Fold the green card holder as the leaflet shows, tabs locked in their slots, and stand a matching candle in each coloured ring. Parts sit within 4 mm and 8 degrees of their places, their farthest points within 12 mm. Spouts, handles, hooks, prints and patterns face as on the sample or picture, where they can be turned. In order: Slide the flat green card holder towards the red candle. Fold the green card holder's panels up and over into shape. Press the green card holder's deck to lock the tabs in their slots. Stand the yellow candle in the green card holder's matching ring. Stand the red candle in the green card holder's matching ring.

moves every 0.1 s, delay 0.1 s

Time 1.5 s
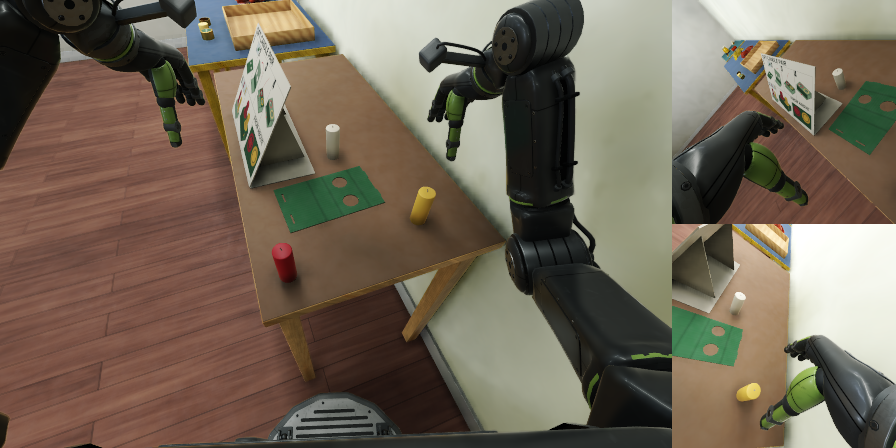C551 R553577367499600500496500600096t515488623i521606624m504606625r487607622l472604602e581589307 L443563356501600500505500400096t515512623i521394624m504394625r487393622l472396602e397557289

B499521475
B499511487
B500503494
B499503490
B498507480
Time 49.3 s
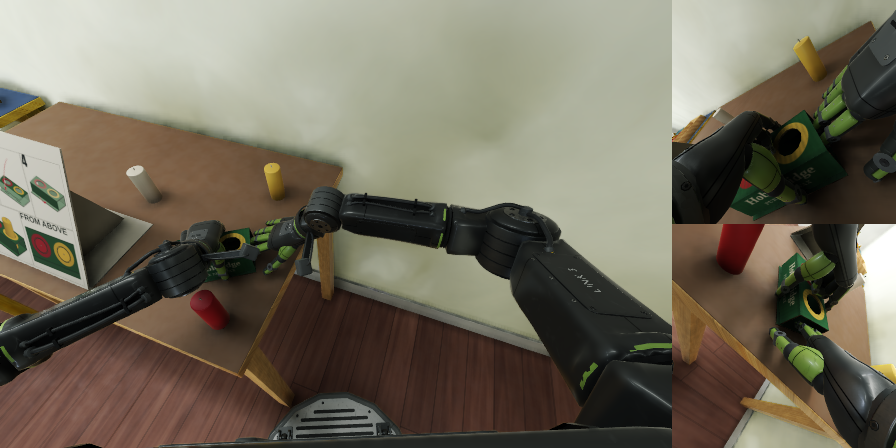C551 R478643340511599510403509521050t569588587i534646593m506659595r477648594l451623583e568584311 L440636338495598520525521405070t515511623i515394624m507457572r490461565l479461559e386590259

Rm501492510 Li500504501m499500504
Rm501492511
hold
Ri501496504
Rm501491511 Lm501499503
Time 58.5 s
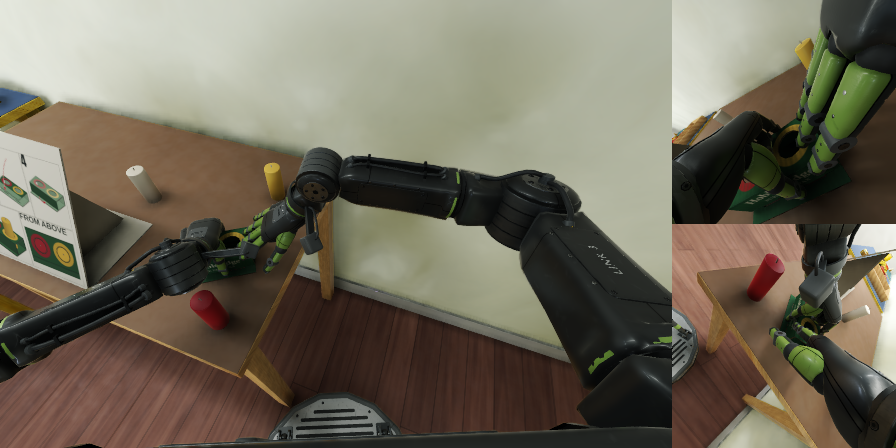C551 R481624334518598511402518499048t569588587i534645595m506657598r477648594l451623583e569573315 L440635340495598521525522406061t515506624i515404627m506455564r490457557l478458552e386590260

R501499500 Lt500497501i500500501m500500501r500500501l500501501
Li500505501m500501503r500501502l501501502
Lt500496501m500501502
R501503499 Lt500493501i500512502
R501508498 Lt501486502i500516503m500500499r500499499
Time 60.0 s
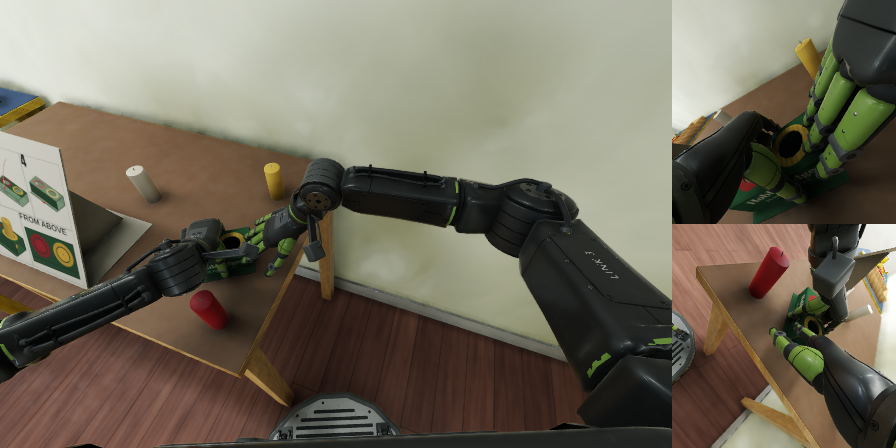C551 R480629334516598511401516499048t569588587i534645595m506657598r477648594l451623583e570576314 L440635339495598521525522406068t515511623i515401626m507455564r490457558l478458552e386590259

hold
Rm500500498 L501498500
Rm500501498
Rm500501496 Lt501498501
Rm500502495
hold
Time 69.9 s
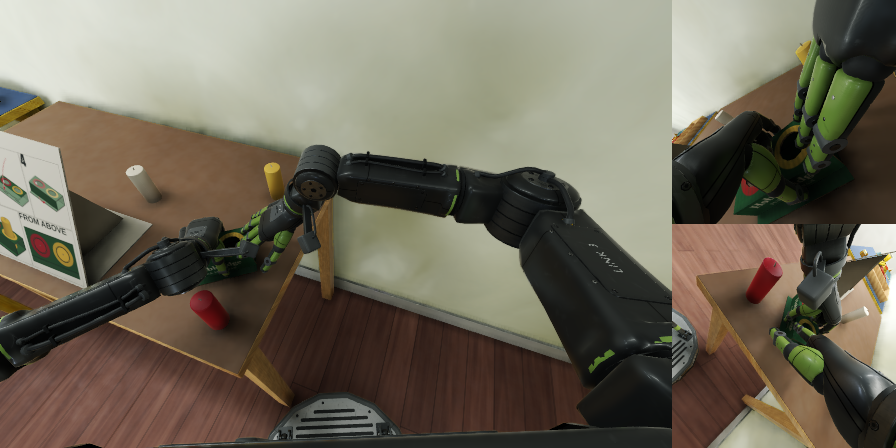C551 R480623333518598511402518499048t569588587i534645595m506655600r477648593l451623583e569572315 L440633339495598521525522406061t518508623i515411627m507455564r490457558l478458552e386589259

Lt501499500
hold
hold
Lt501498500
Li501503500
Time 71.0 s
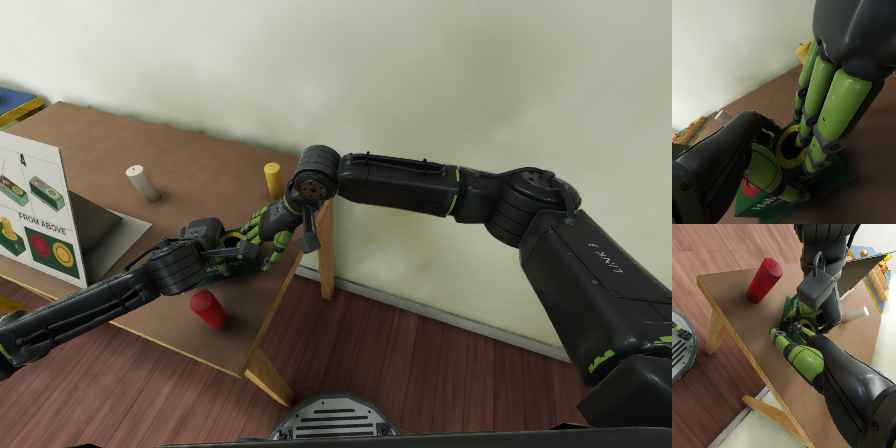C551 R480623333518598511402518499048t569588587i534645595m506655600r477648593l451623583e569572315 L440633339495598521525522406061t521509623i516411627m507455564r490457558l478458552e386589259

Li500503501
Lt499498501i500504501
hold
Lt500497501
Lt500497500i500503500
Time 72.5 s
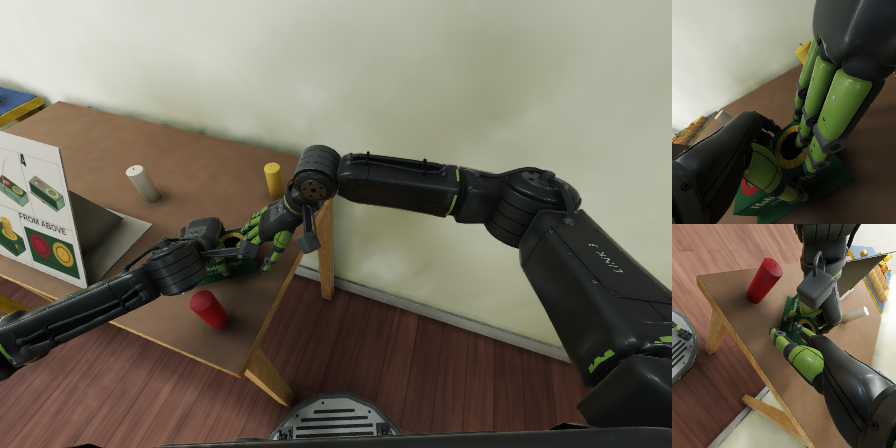C551 R480623333518598511402518499048t569588587i534645595m506655600r477648593l451623583e569572315 L440633339495598521525522406061t519509623i516411627m507455564r490457558l478458552e386589259

hold
L501501499
L501502499
L501502499i500504500
L501500499
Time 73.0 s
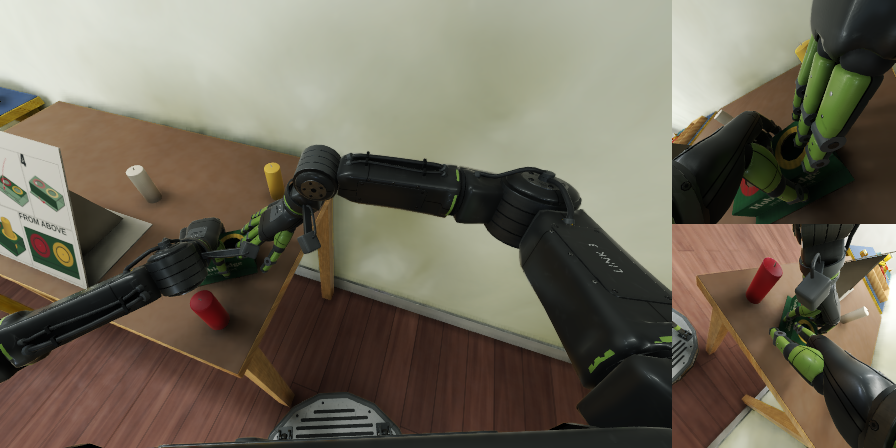C551 R480623333518598511402518499048t569588587i534645595m506655600r477648593l451623583e569572315 L440634339495598521525522406062t518509623i515410628m507455564r490457558l478458552e386589259

Li500503500
Li500502500
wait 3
Lt497504500i500483496m500501506r500502505l501502504
Lt496504500i500480495
Li500482495m500500506
Lt499500500i500496499m500500506r500500502l500500502
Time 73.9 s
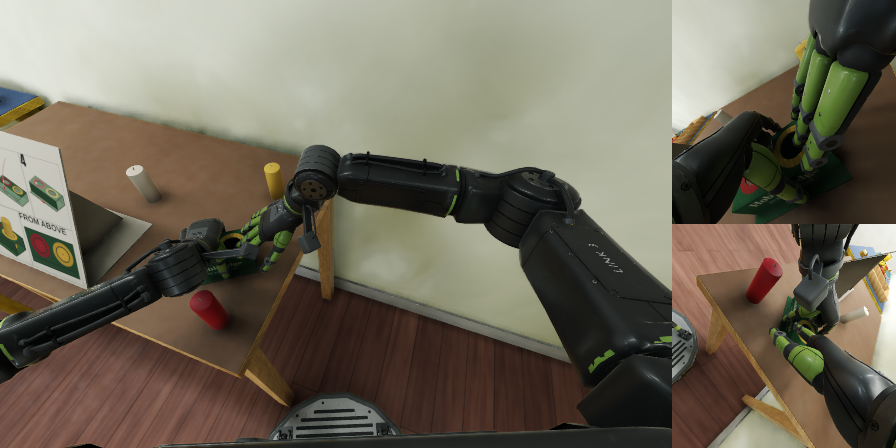C551 R480623333518598511402518499048t569588587i534645595m506655600r477648593l451623583e569572315 L440635339495598521525522406071t516513623i515397624m507456569r490459561l479460555e386590259

Li500502501r500500502l500500502
Lr500500502
Lr500500502l500500502
Lr500500502
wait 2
R504495500 L501492498l501501501
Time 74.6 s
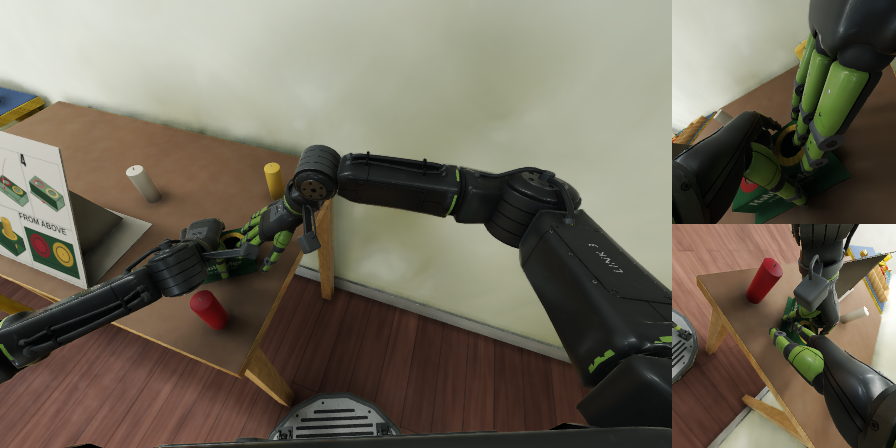C551 R480623333518598511402518499048t569588587i534645595m506655600r477648593l451623583e569572315 L440635339495598521525522406072t515513623i515394624m507456575r490459566l478460559e386590259

R508489501 L502482496
R512481502 L502470496
R516475502500499500500 L502461497
R518472503 L502457498
R518473504 L501458499e497485511
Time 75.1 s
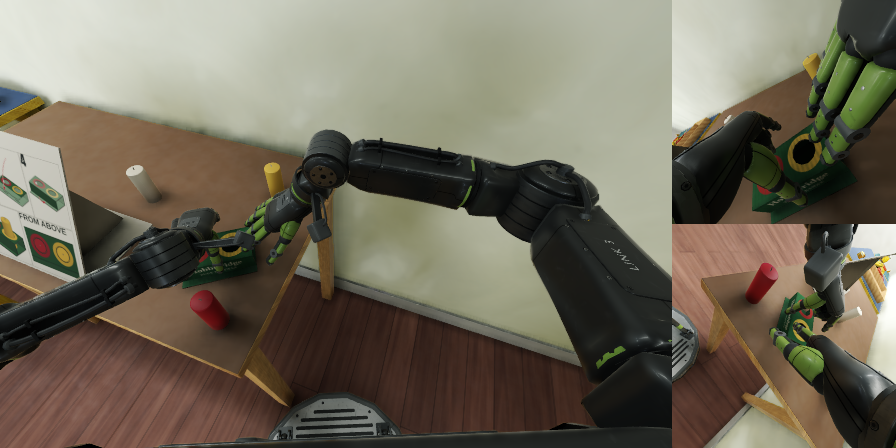C551 R484617334518598511402518499048t569588587i534645595m506655600r477648593l451623583e573568315 L440625338495598521525522406072t515513623i515394624m507456575r490459566l479461560e385586261

R514478503 L501467499e498487510
R509485501 L501477499
R505492500 L501487499
R503496499 L501494499
L501498499
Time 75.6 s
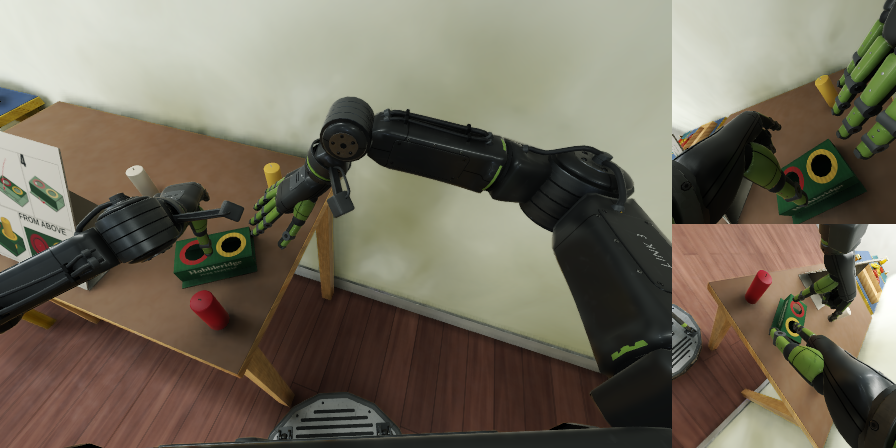C551 R490606336517598512402518498048t569588587i534645595m506655600r477648593l451623583e578563315 L440608337495598521525522406072t515513623i515394624m507456575r490459566l479461560e384581265

R501499499
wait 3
Li501500500m500500501
Li503500500m499498515
Li506500500m498486536
Li507500500m499455547
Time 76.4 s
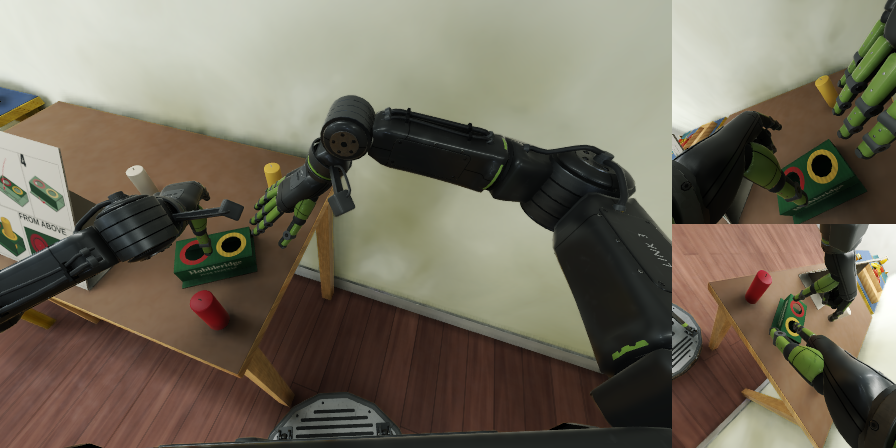C551 R491606336518598511402518498048t569588587i534645595m506655600r477648593l451623583e578563315 L440608337495598521525522406072t515513623i517395624m506456583r490459566l479461560e384581265

Lm501441534
Lm502458515
Lm501476501
hold
Lt500498501i500502501m500501499
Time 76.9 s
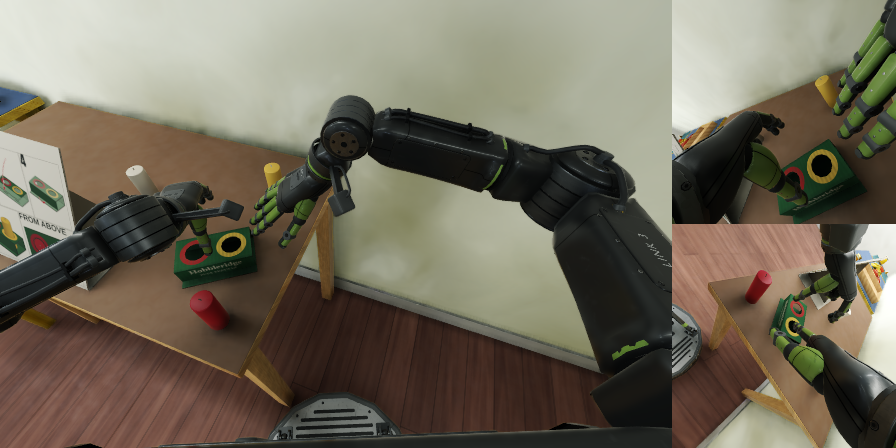C551 R491606336518598511402518498048t569588587i534645595m506655600r477648593l451623583e578563315 L440608337495598521525522406096t515512623i523395624m506397626r490459566l479461560e384581265

R507499499500502500500 L504498506499502500500t500488502i500517502m500511500
R515499500500506500500 L508498516498506500500m500512500
R526499502500512500500 L515497529497510500500t500487501m500512500
R534499502500516500500 L520497539495514501500i500508499m500512500
R538499502500517500500e534497487 L522496545495516501500i500503500m500505500
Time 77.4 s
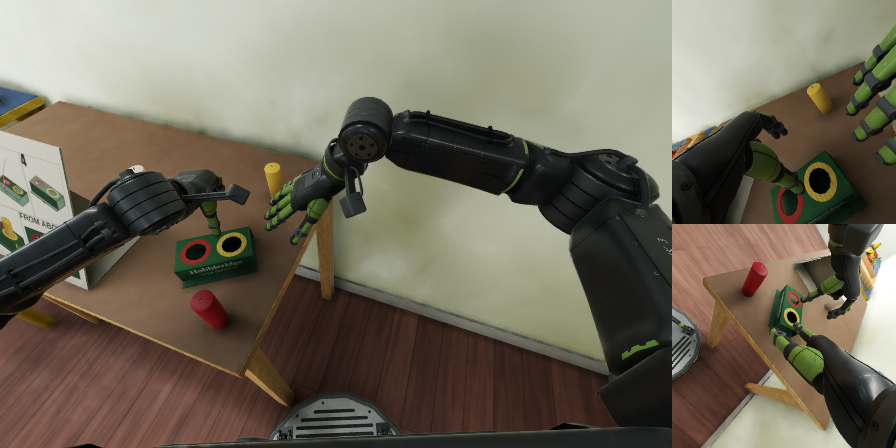C551 R499606337519598509402518511048t569588587i534645595m506655600r477648593l451623583e584563314 L445607347497598517514518403073t515498627i523411626m506410625r490459566l479461560e387582270

R539499502500518500500e532495486 L522496546495516500500t500497498i500504500m500505500
R538498502500518500500 L522496546495516500500t500499500i500501500m500501500
R536499502500517500500 L522496547495517500500i500504500m500504500r500500499l500499499
R530499501500513500500 L522499546495517500500t500496500i501501500m500501500r500501500l500499500
R520499500500509500500 L521503545495516500500t500498500
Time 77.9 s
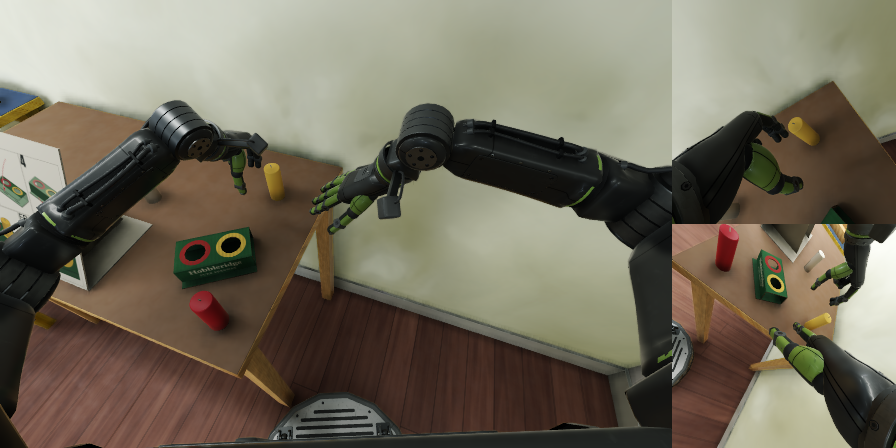C551 R519606338521598502411518542048t569588587i534645595m506655600r477648593l451623583e601562306 L456606373500600506483506402063t515495625i523417626m506417625r490459566l479461559e400580288

R510499500500505499500 L517505537496513500500t500498499i500499500
L512505526497510500500t500497500l500501500
R500499499500500500500 L506503514499506500500t500498500i500502500m500502500r500499499
L502501505t500499500i500500499m501500500r500499500
Lt500499500i500500499
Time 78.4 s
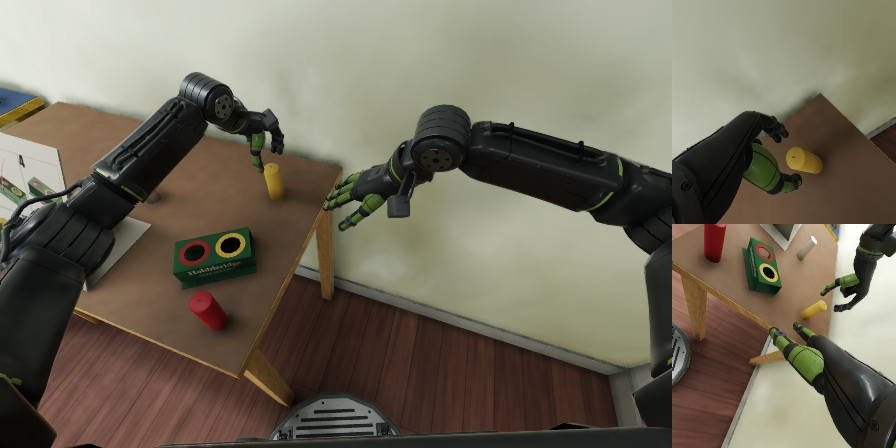C551 R523606339521598501414518547048t569588587i534645595m506655600r477648593l451623583e605562303 L463609387500600500464500407058t515491625i524417626m506417625r490460566l478461560e415575300

Li500499500m500499500
hold
R500499499
hold
L500499499
hold
R499499499
hold
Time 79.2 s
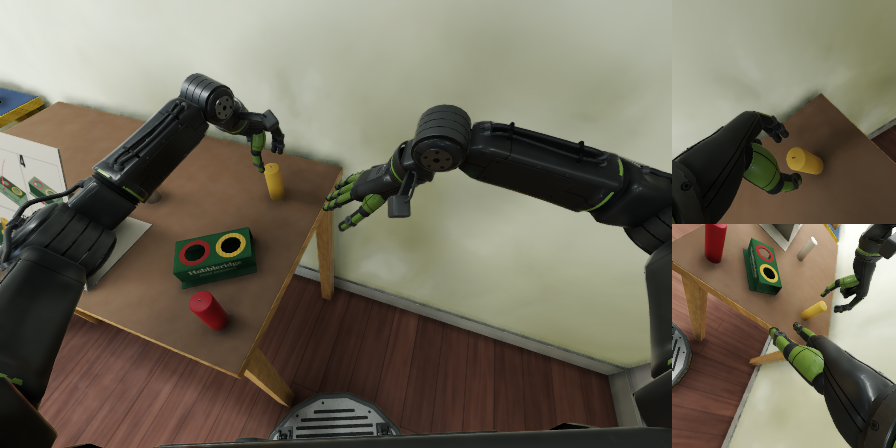C551 R523606339521598501414518547048t569588587i534645595m506655600r477648593l451623583e605562303 L463609388500600500464500407058t515490625i524417625m506417625r490459566l478461560e415575301

hold
L501507498
L501516497t500496500i500505500m500505500
L501521497
L500521498t500496500i500505500m500505500e502507499
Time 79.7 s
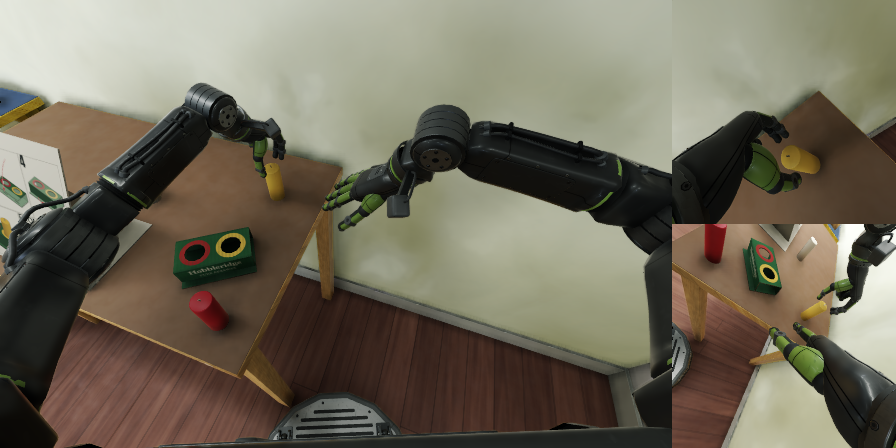C551 R522606339521598501414518547048t569588587i534645595m506655600r477648593l451623583e605562303 L463614387500600500464500407054t515488625i524419625m506419625r490459566l478461560e415577300

L500520499t500496500i500505500m500505500e502505499
L499515499t500496500i500505500m500505500
L500508499t500496500i500505500m500505500
Lt500496500i500505500m500505500
Lt500495500i500505500m500505500
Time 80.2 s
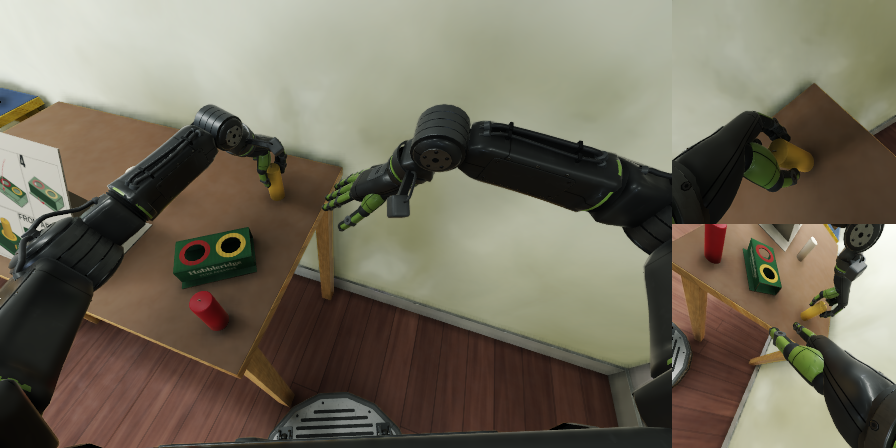C551 R522606339521598501414518547048t569588587i534645595m506655600r477648593l451623583e605562303 L463623387500600500464500407041t515483625i524427625m506427625r490459566l478461560e416580299

Lt500495500i500505500m500505500
Lt500495500i500505500m500501500
Lt500498499i500501499m500502499
Lt500488498i499505499m500506498r500500499l501499499
Lt501479495i499509498m500511497r500500497l501500497
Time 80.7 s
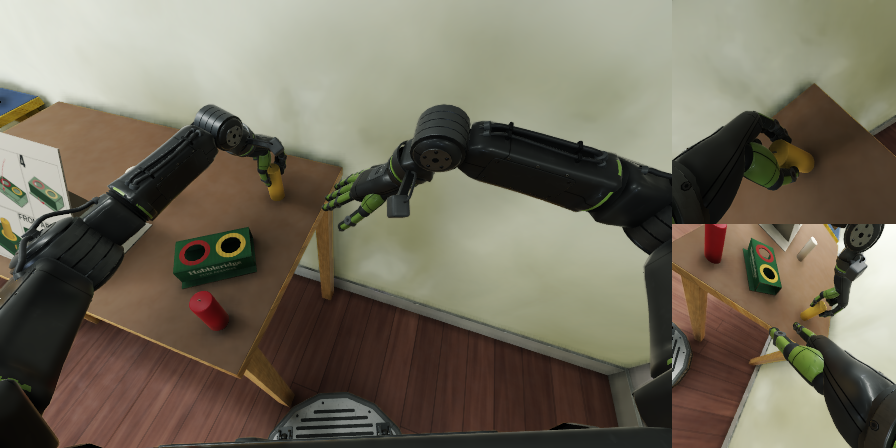C551 R522606339521598501414518547048t569588587i534645595m506655600r477648593l451623583e605562303 L463622387500600500464500407035t515480625i524431625m506429626r490459566l478461560e416580299

Lt501480495m500510497
L499498498i499509498m500511497r500500497l501500497
Lr500500497l501500497
Lt502481496
Lm499511496r500500497l500500498
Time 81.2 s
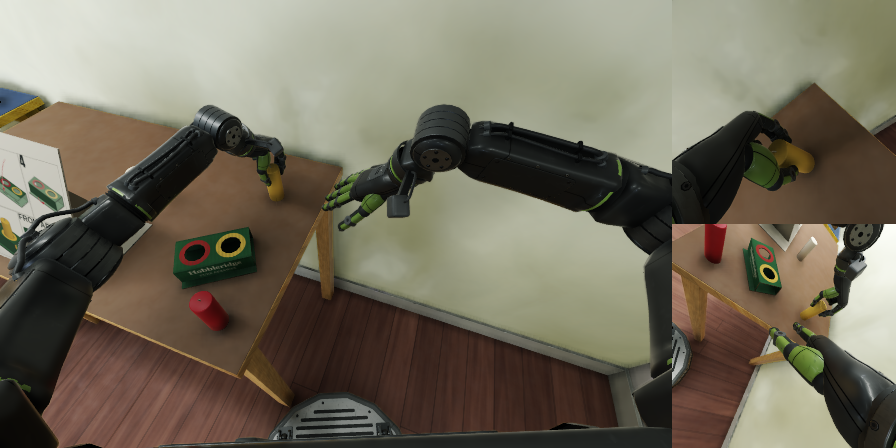C551 R522606339521598501414518547048t569588587i534645595m506655600r477648593l451623583e605562303 L463622387500600500464500407033t515478624i524432625m507430626r490460561l479461555e415581298

hold
L500493499500502500500r500499497l500499498
L500482499501504499500
L499469498503506498500
L498459495504509498500r499499498l500499499
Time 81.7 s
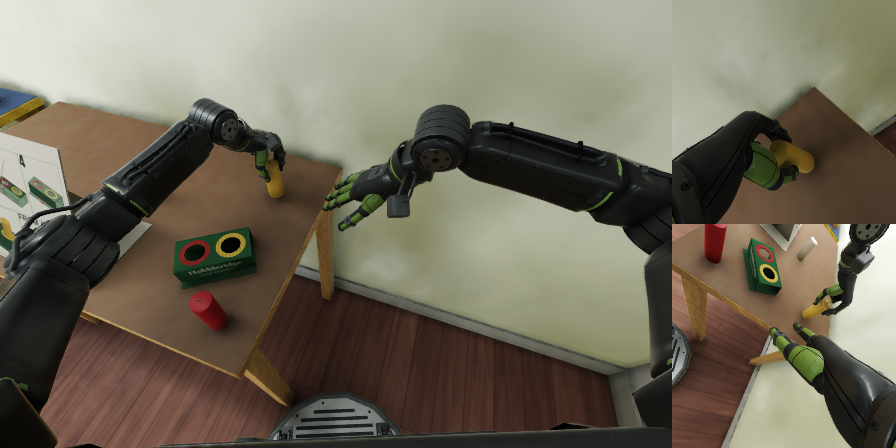C551 R522606339521598501414518547048t569588587i534645595m506655600r477648593l451623583e605562303 L463618387501600501461502408033t516479624i524432625m506430626r490459558l479460553e415579299

L494459485504511497500t501478494i499511497m500512496
L488470471504512496500t502476493m500513495l500499499
L483484460504512496500t502473492i498513496m500514495r500499499l500499499
L481493455504512497500
L480498453503511497500r500499499
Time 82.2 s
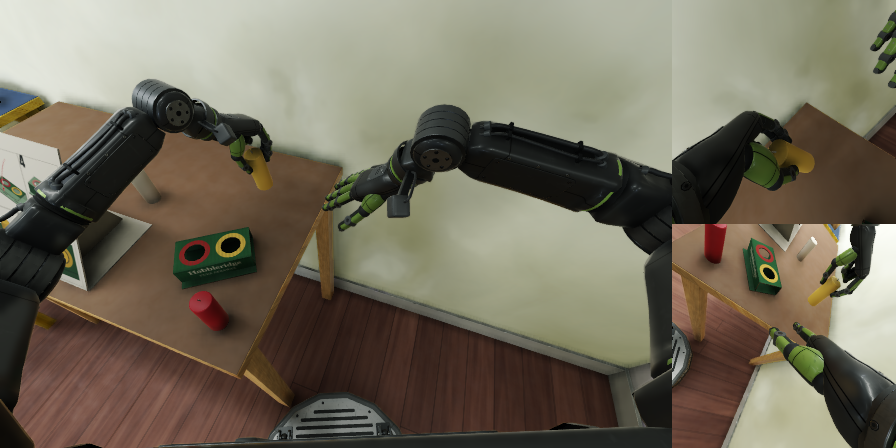C551 R522606339521598501414518547048t569588587i534645595m506655600r477648593l451623583e605562303 L458602374508599509443512419032t515478624i524432625m506430626r490458556l478458551e402577291

L480500453503511497500
L481500453503511496500e467497458
L481500453503511496500e469492457
L481501455503510497500
L483503458503509497500
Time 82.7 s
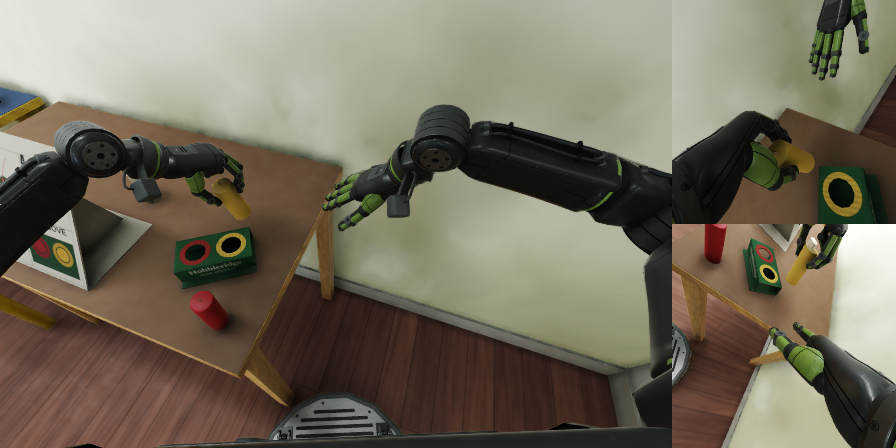C551 R522606339521598501414518547048t569588587i534645595m506655600r477648593l451623583e605562303 L448602350516598514429521433032t515478624i524432625m506430626r490457556l478458551e383577268

L486505465502508497500
L490507475501507498500
L495506485501504499500
L498503493
L500500497500501500500
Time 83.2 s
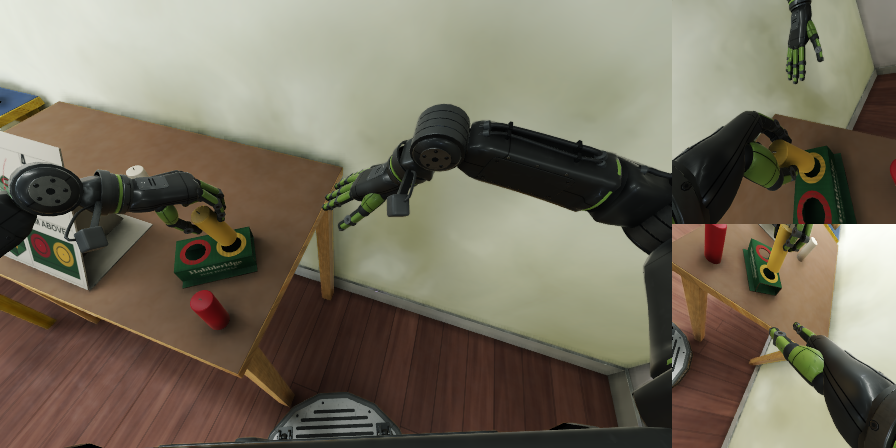C551 R522606339521598501414518547048t569588587i534645595m506655600r477648593l451623583e605562304 L442605336521597516422526443032t515478624i524432625m506430626r490457556l478458551e375571251

hold
L501499499
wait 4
L502499499
hold
hold
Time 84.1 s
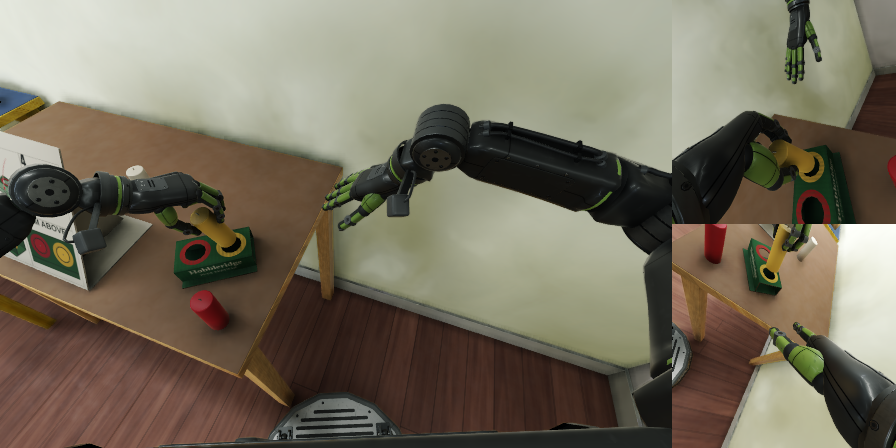C551 R522606339521598501414518547048t569588587i534645595m506655600r477648593l451623583e605562303 L442606336521597515422526443032t515478624i524432625m506430626r490457556l478458551e375571251

hold
L502502499
L503505500501499500500
L503507500
L502507500501500501500
L501506500
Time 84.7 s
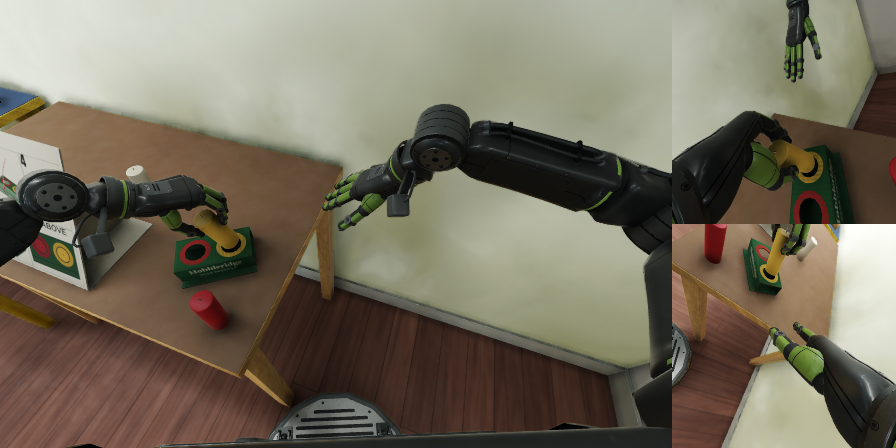C551 R522606339521598501414518547048t569588587i534645595m506655600r477648593l451623583e605562303 L443608336521596516422526443032t515478624i524432625m506430626r490457556l478458551e375572251

L501506499
L499505498
L499504497
L502504499498500503500
L507506503496500507500
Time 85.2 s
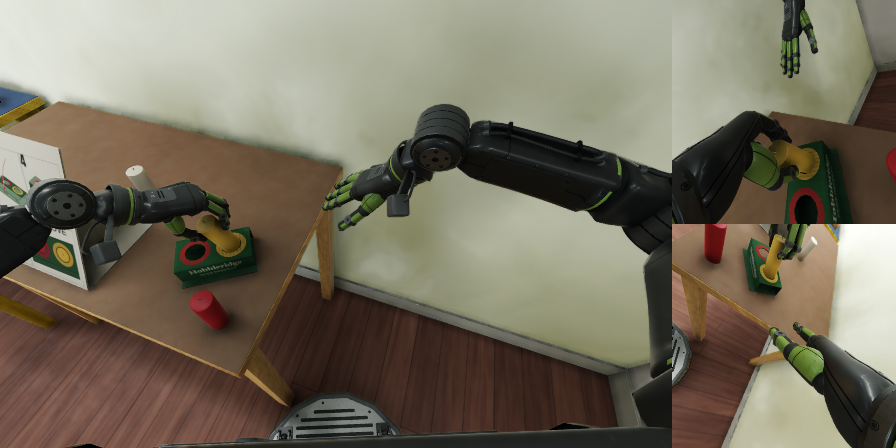C551 R522606339521598501414518547048t569588587i534645595m506655600r477648593l451623583e605562303 L442612336520597517422526443032t515478624i524432625m506430626r490457556l478458551e376573250

L510509506493500510500
L511513507491500512500
L509514506493500511500
L505513504495500508500
L502510501
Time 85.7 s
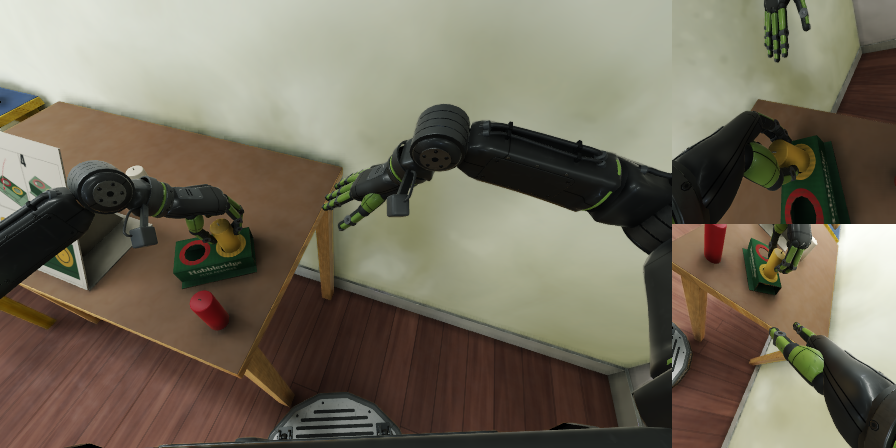C551 R522606339521598501414518547048t569588587i534645595m506655600r477648593l451623583e605562303 L446618338505600505419507441032t515478624i524432625m506430626r490457556l478458551e381578262

L501507499
R500499498 L500503498500500501500
L500502498500500501500
hold
hold
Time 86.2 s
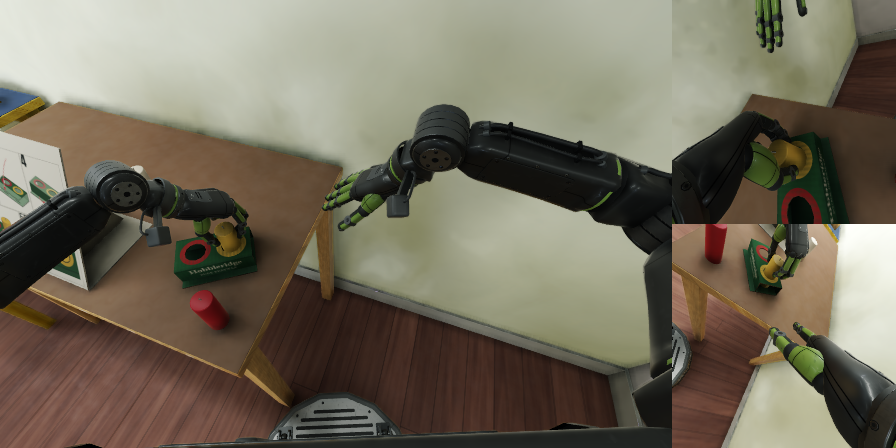C551 R522606339521598501414518547048t569588587i534645595m506655600r477648593l451623583e605562304 L446622340499600502419501441032t515478624i524432625m506430626r490457556l478458551e383580265

L500501498t502480495i499509498m499511496
L500500498t500493499i500503499m500504499
Lt500501500i500499500m500499500
Lt500503500i500497500m500497500
Lt500505500i500495500m500495500
Lt500513500i499485500m500486500r500502504l500502504
Lt500510500m500488500r500501504l500501503
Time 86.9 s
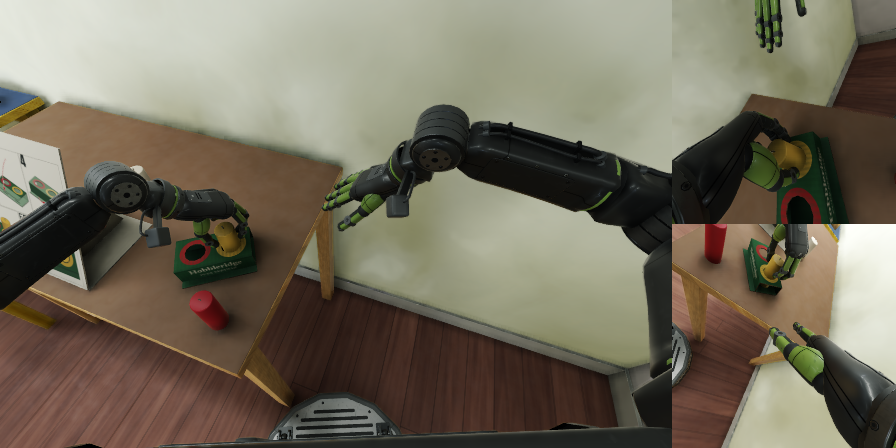C551 R522606339521598501414518547048t569588587i534645595m506655600r477648593l451623583e605562303 L446622339499600502419500441041t515483624i524427625m506426626r490457556l478458551e383580264

Lt500506500i500492500m500493500r500502507l501502506
hold
L501493499t500499500r500500504l500500503
L501483499r500500502l500500502
L501475498r500500502l500500502
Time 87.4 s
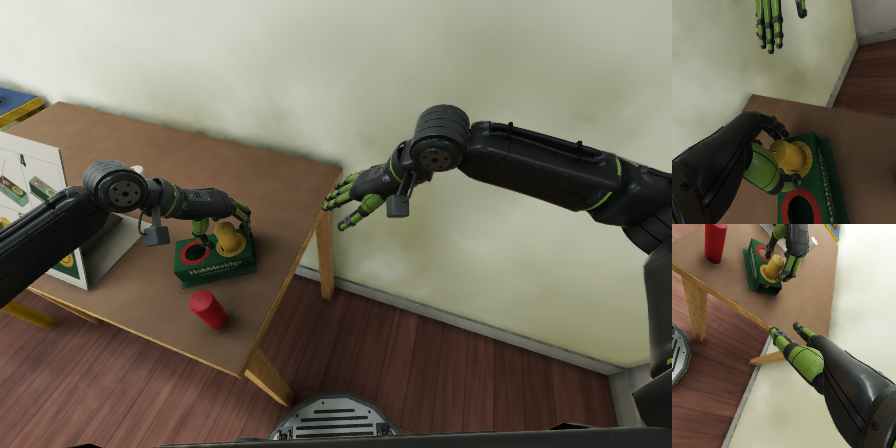C551 R522606339521598501414518547048t569588587i534645595m506655600r477648593l451623583e605562303 L446620339499600502419500441059t515490625i524417625m506416626r490459564l478460557e383580264

L501470497
L500473490500503500500r500500502
L500479480499508500500r500500501
L499486470499512500500
L499492461499515500500
